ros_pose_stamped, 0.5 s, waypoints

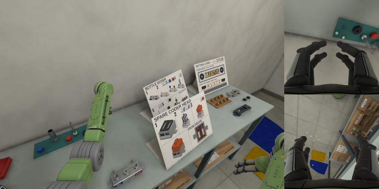R 402 -468 969, 0 0 -100, 57 82 0, 126, tips 18 -74 147, 18 74 147, -18 74 147, -18 -74 147. L 735 314 1010, 31 33 -89, -72 69 0, 26, tips 18 21 146, 18 -21 146, -18 -21 146, -18 21 146. Base. Head 4 36. Camera 122 4 1607, 81 6 -59, 7 -100 0
right_pose: {position: {x: 0.4021, y: -0.4676, z: 0.9688}, orientation: {x: -0.299, y: -0.954, z: -0.001, w: 0.001}}
right_gripper: {position: 0.1261}
right_thumb: {thumb_x: 0.0184, thumb_y: -0.0739, thumb_z: 0.1467}
right_index: {index_x: 0.0184, index_y: 0.0737, index_z: 0.1467}
right_middle: {middle_x: -0.0184, middle_y: 0.0737, middle_z: 0.1467}
right_ring: {ring_x: -0.0184, ring_y: -0.0737, ring_z: 0.1467}
left_pose: {position: {x: 0.7350, y: 0.3142, z: 1.0102}, orientation: {x: -0.383, y: 0.894, z: 0.093, w: 0.213}}
left_gripper: {position: 0.0260}
left_thumb: {thumb_x: 0.0183, thumb_y: 0.0208, thumb_z: 0.1459}
left_index: {index_x: 0.0184, index_y: -0.0212, index_z: 0.1460}
left_middle: {middle_x: -0.0184, middle_y: -0.0208, middle_z: 0.1462}
left_ring: {ring_x: -0.0184, ring_y: 0.0209, ring_z: 0.1464}
base: {forward: 0.0000, left: 0.0000, turn_left: 0.000}
head: {pan: 0.069, tilt: 0.629}

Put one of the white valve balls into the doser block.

right_pose: {position: {x: 0.4024, y: -0.4667, z: 0.9693}, orientation: {x: -0.300, y: -0.954, z: -0.001, w: 0.001}}
right_index: {index_x: 0.0184, index_y: 0.0736, index_z: 0.1467}
right_middle: {middle_x: -0.0184, middle_y: 0.0736, middle_z: 0.1467}
right_ring: {ring_x: -0.0184, ring_y: -0.0736, ring_z: 0.1467}
left_pose: {position: {x: 0.7581, y: 0.3745, z: 0.9336}, orientation: {x: -0.313, y: 0.901, z: 0.099, w: 0.282}}
left_gripper: {position: 0.0257}
left_thumb: {thumb_x: 0.0183, thumb_y: 0.0200, thumb_z: 0.1459}
left_index: {index_x: 0.0184, index_y: -0.0220, index_z: 0.1460}
left_middle: {middle_x: -0.0184, middle_y: -0.0216, middle_z: 0.1462}
left_ring: {ring_x: -0.0184, ring_y: 0.0204, ring_z: 0.1464}
base: {forward: 0.0001, left: -0.0001, turn_left: 0.000}
